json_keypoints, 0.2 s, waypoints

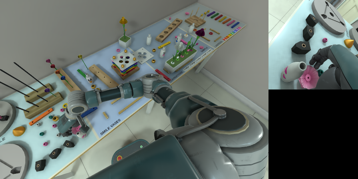R 338 196 25, 1 0 -100, -11 99 0, 53, tips 15 9 125, 23 78 125, 6 76 126, -10 40 66, -22 39 59. Base. Head -26 60. Camera 113 -30 618, 45 -22 -87, -43 -90 0
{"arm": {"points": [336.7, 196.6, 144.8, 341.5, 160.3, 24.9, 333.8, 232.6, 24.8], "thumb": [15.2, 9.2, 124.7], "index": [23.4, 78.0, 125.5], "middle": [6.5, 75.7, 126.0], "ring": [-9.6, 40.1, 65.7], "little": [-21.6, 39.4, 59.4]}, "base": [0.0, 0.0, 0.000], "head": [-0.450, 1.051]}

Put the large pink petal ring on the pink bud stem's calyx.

{"arm": {"points": [337.2, 197.1, 146.8, 341.1, 168.7, 26.8, 335.1, 225.4, 26.7], "thumb": [15.2, 17.0, 124.7], "index": [23.8, 75.7, 125.5], "middle": [6.5, 75.3, 124.8], "ring": [-9.6, 40.1, 62.7], "little": [-20.6, 39.4, 57.4]}}
